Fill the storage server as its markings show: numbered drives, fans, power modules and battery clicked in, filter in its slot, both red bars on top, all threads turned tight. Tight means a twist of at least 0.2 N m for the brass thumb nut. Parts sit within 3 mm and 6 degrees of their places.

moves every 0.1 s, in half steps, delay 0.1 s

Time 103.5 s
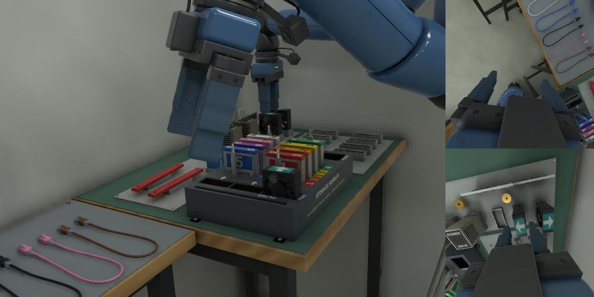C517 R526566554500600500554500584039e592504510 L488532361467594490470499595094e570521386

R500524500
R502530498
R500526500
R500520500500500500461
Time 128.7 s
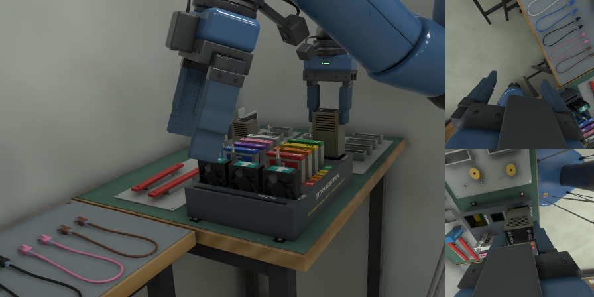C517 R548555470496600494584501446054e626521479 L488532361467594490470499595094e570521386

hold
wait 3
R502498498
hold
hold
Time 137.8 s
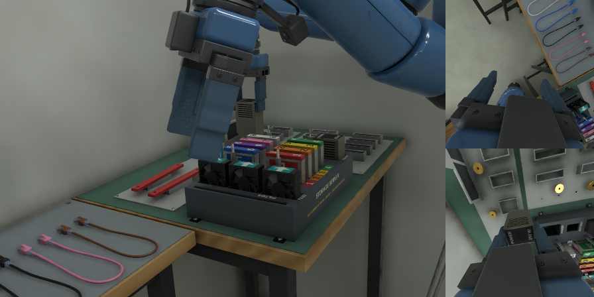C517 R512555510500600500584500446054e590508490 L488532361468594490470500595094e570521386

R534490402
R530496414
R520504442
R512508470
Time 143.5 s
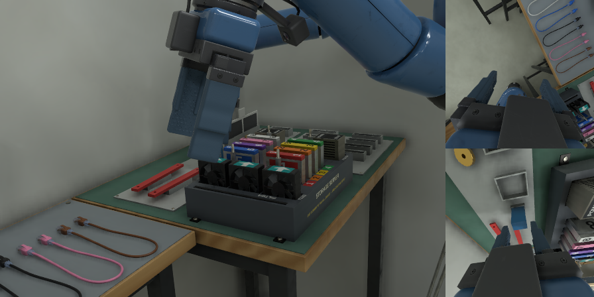C517 R487571495485596477584500446046e572493493 L488532361467594490470499595094e570521386

R500526500500500498500
R500520500
R500510500
hold
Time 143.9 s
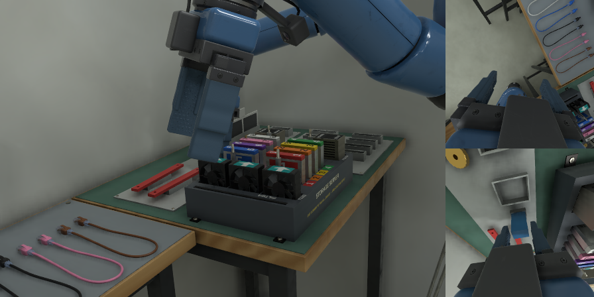C517 R487576495486596477584500446046e568489494 L488532361467594490470499595094e570521386

hold
R500500500500500500460
R500500500500500500460
R500498500500500500460
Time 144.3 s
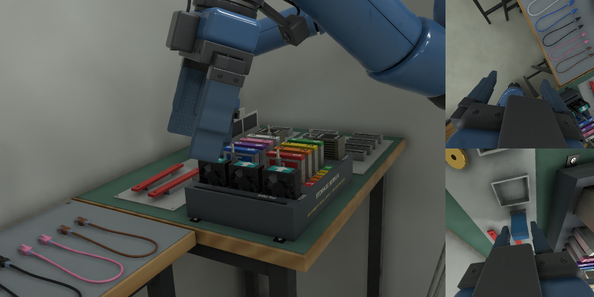C517 R487576495485596477584500446046e568488494 L488532361467594490470499595094e570521386

R502500500
R502500500500500500465
hold
R500498500
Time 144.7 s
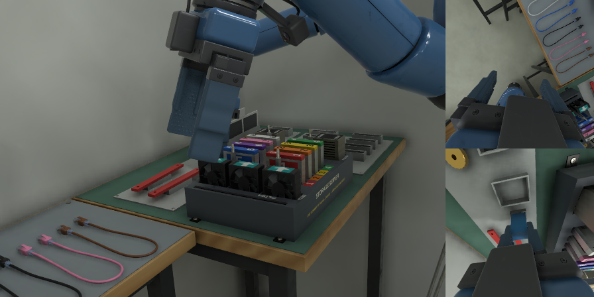C517 R487576495485596477584500446031e568489494 L488532361467594490470499595094e570521386

R500488500
R500472500
R502452500
R506432498
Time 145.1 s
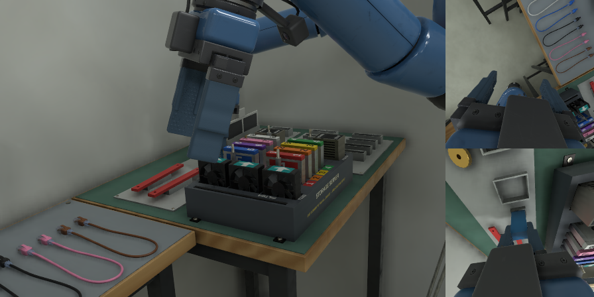C517 R487571495485596477584500446031e572493493 L488532361468594490470500595094e570521386

R516416494
R530408488
R550416482
R566430476
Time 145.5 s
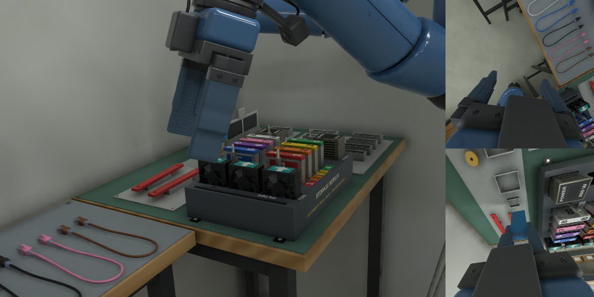C517 R494552493485596477584500446031e581502490 L488532361468594490470499595094e570521386

R582450470
R590468468
R596486466
R596500466
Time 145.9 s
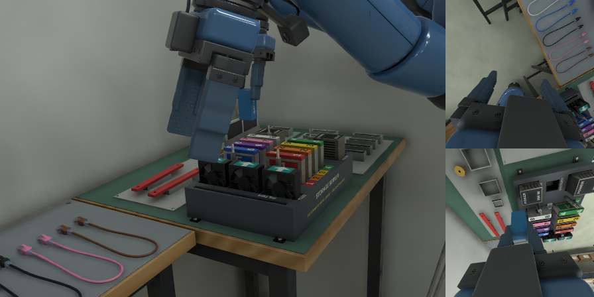C517 R513544486485596477584501446031e597512486 L488532361468594490470499595094e570521386

R594518466
R586536468
R564556476
R542566486
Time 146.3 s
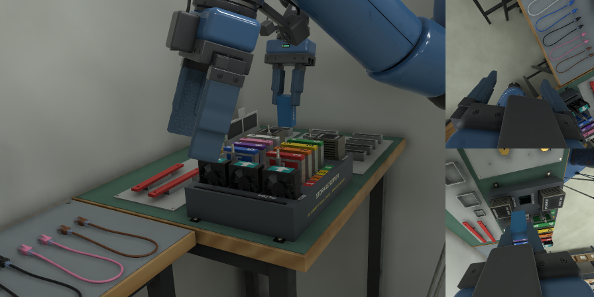C517 R531551480485596477584500446031e615519482 L488532361467594490470499595094e570521386

R520556494
R506538498
R500516500
R500504500
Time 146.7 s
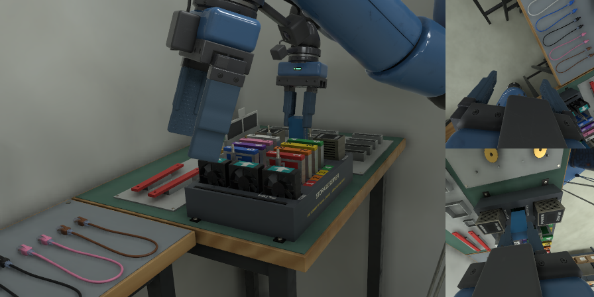C517 R534560479486596477584500446031e620520482 L488532361467594490470500595094e570521386

hold
hold
R502504498500500502500
R500510496
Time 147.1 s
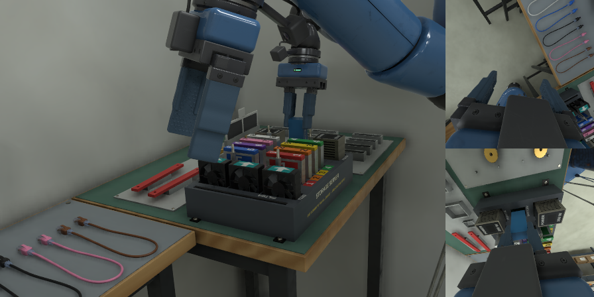C517 R534561479485596477584500446031e620520482 L488532361467594490470499595094e570521386

R500514498
R500516500
R500520500
R500524500
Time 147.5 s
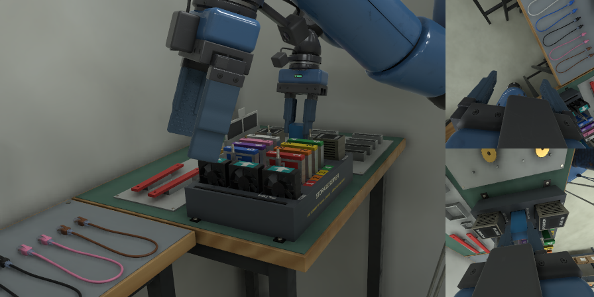C517 R534564478485596477584500446031e621520482 L488532361467594490470499595094e570521386

R500528500
R500528500
R502528498
R502530498
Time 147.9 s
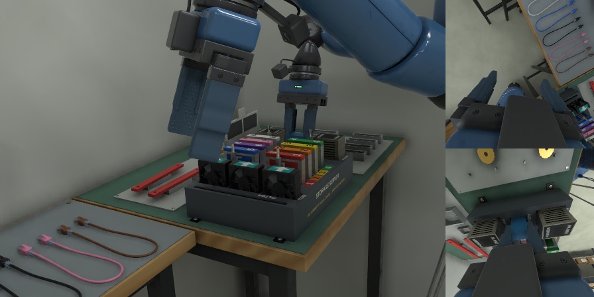C517 R534570478484596477584501446031e621521481 L488531361467594490470499595094e570521386

R500532498
R500528498
R502520500
hold
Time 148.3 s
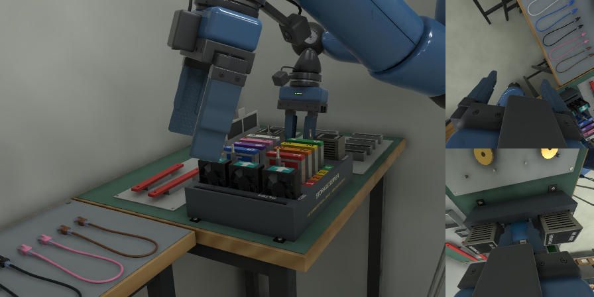C517 R534572478484596477584501446031e621520482 L489531361467594490470499595094e570521386

hold
hold
R500516498
R500510498
R500506498
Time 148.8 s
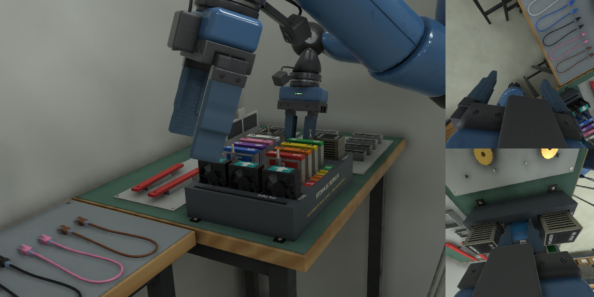C517 R534572478485596477584501446031e621521481 L488532361467594490470499595094e570522386

R500502498498500500510
hold
hold
hold
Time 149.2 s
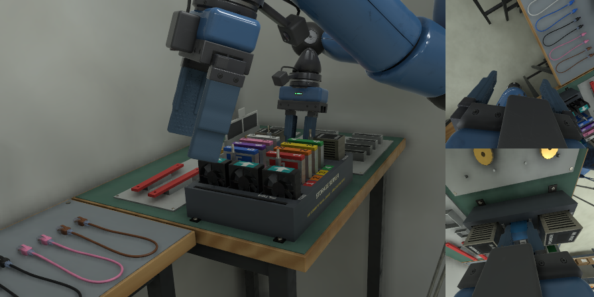C517 R534572478484596477584501446032e622521481 L488532361467594490470499595094e570522386

R500500500
R500498500500500500500
R500496500
R500486500
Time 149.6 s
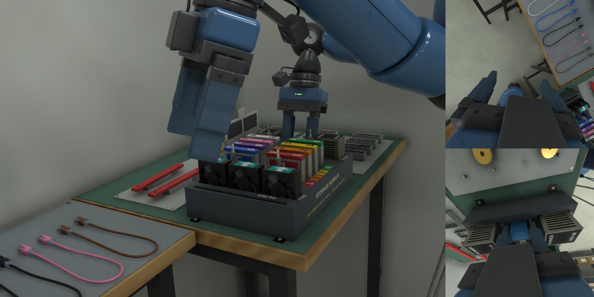C517 R534573478485596477584500446041e622521481 L488532361467594490470499595094e570521386

R500470502
R500446504
R498424512
R490416532502500498500
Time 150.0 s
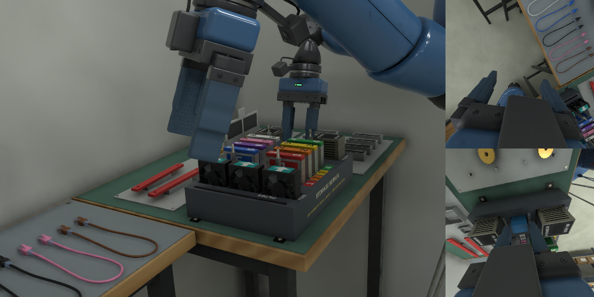C517 R534564479484596477584501446041e620520482 L488532361467594490470499595094e570521386

R482422556506500496481
R476440576506500494500
R472458590506500494500
R468476598508500494500
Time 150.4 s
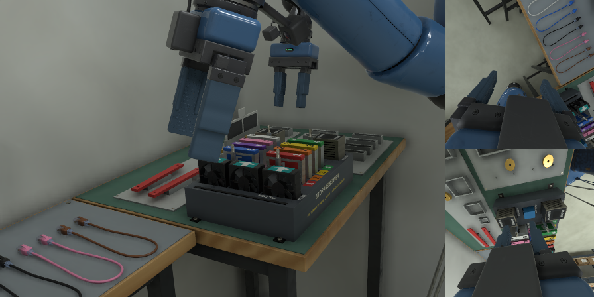C517 R529548492487597480584500446041e608517487 L488532361467594490470499595094e570521386

R468488602510500494500
R468494602510500496500
R468498600510500496500
R468502600508500496500
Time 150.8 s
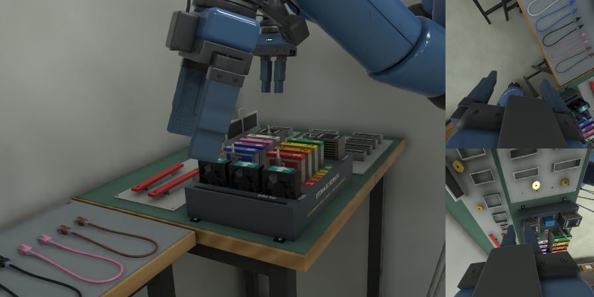C517 R522546515491599486584500446022e597511496 L488532361467594490470499595094e570521386

R468502602508500496500
R468502602510500494500
R468502602510500494500
R468502602510500496500
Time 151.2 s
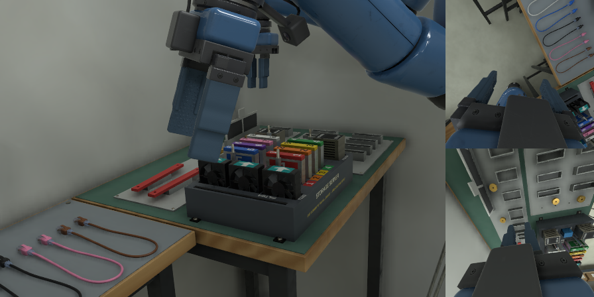C517 R515546537496600492584499446022e586501507 L488532361467594490470499595094e570521386

R468500600510500496500
R470500590508500496500
R474502576508502498500
R484506548
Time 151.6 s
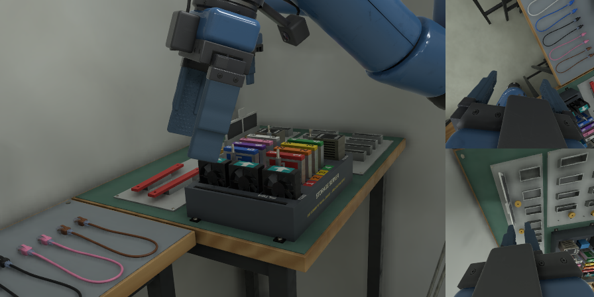C517 R508547558500600498584499446022e576486518 L488532361467594490470499595094e570521386

R492508522
R498506506
R498500500502498500500
hold
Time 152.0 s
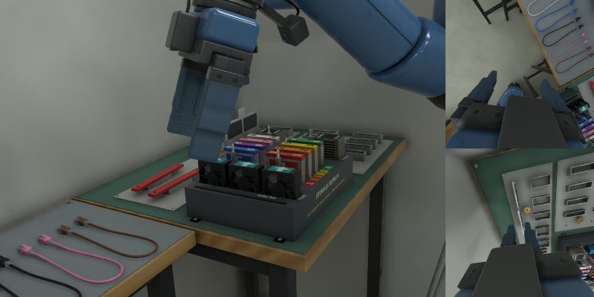C517 R507548563500600499584500446022e574482520 L488532361467594490470499595094e570521386

hold
R500500500
hold
R502504500 L500504500
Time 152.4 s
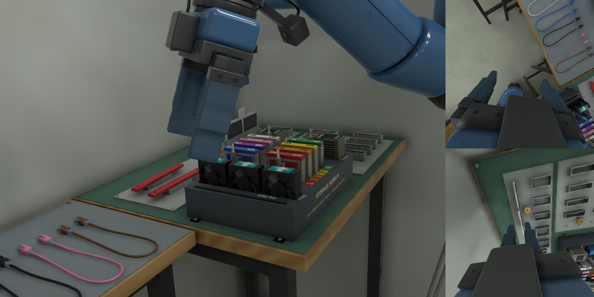C517 R507548563500600500584500446022e574482520 L488532361467594490470499595094e570521386

R502516500e500518500 L500516500e500518500
R500534500e500534500 L502534500e500536500
R500546500e500542500 L502546500e502544500
R498548500e500540500 L500548500e504542502
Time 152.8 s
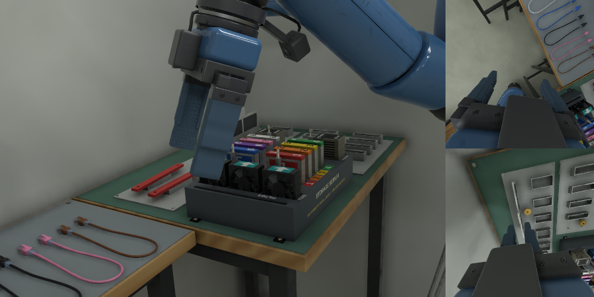C517 R507555563500600500584500446022e574488520 L488539361467594490470499595094e571528386

R500546500e500540500 L498546500e502540500
R500536500e500540500 L500536500e498540500
R500520500e502536500 L500520500e492534498
hold
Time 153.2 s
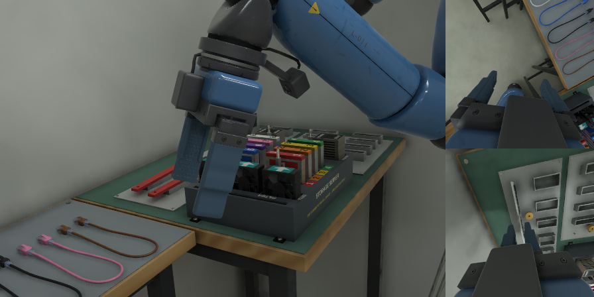C517 R507563563500600500584500446022e574497520 L488547361467594490470500595094e570536386

hold
hold
hold
hold
R500508500
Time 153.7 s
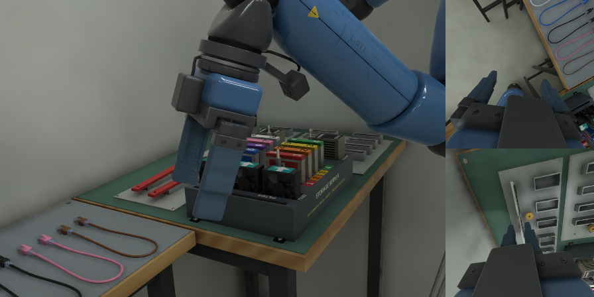C517 R507563563500600500584500446022e574497520 L488546361467594490470499595094e570536386

R500518500500502500500
R500528498
R500532498
R500528500
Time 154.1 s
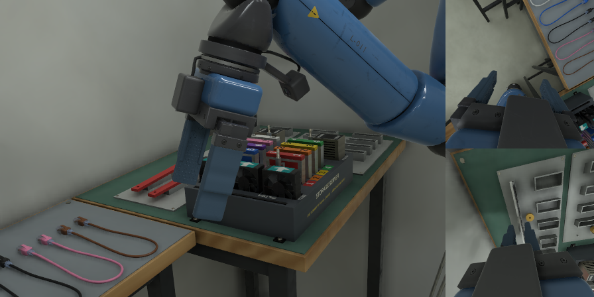C517 R506568563500600500584500445022e573496521 L488547361467594490470499595094e570536386

R500520500500500500478
R500510500
hold
hold
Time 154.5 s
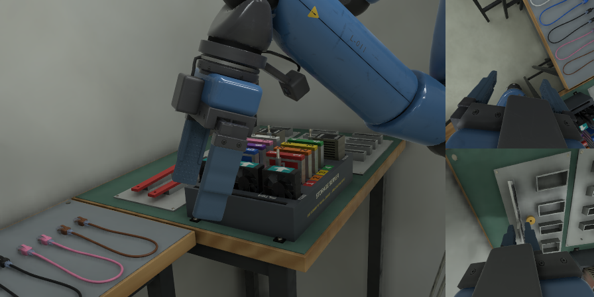C517 R506571563500600500584500445017e572494521 L488547361467594490470499595094e570536386

hold
hold
R502496500
R502484500
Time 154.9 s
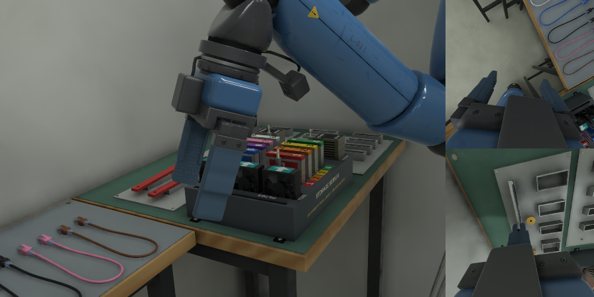C517 R506571563500600500584500445003e572495521 L488547361467594490470499595094e570536386

R502468500
R500444494500494500500
R500424484500484500500
R498416460500462500500
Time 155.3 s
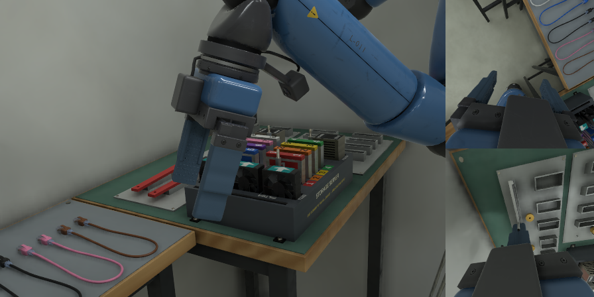C517 R506562562499600500586500449003e574499519 L488547361468594490470500595094e570536386

R498420438500440498500 L502500498
R496438424500428498500
R496456418500420500500
R496472418500418500500
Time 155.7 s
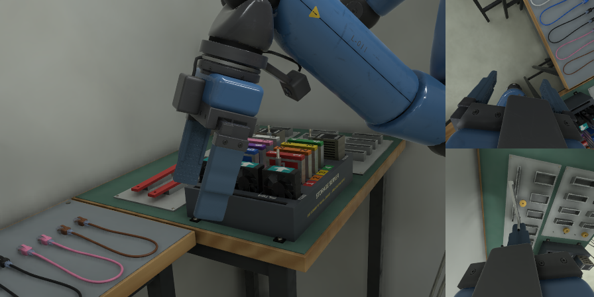C517 R506546548499600500600501492003e576505511 L488547361467594490470499595094e570536386

R498480418502420502500
R504488420508424512500
R512492420514428522500
R512494420514426522500
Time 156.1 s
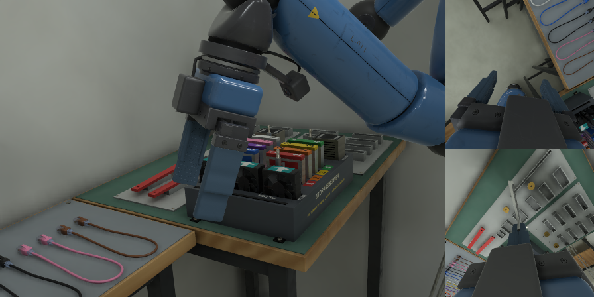C517 R506543531492600504587505550003e582515500 L488547361468594490470500595094e570536386

R506494420514422514500
R502494420514422506500
R500494420514422504500
R498494420514420504500
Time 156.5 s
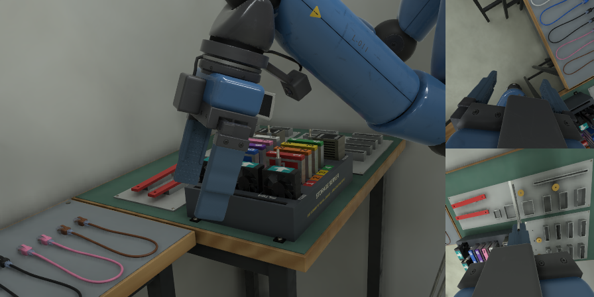C517 R508541513479598506543504590003e589522491 L488546361467594490470499595094e570536386

R498494420516420504500
R500492422516422502500
R500492422516422502500
R500492422516422502500
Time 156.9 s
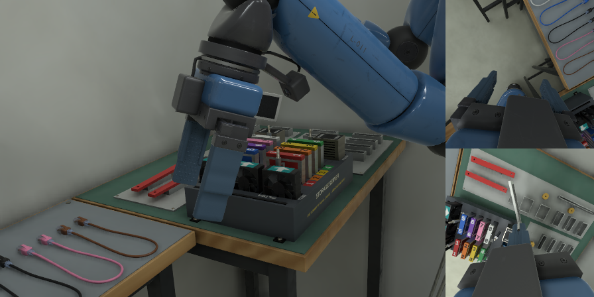C517 R507539495474597503484493598003e591524484 L488547361467594490470500595094e570536386

R498492422518422502500
R496492422518422502500
R496494422518422502500
R496492422518422502500
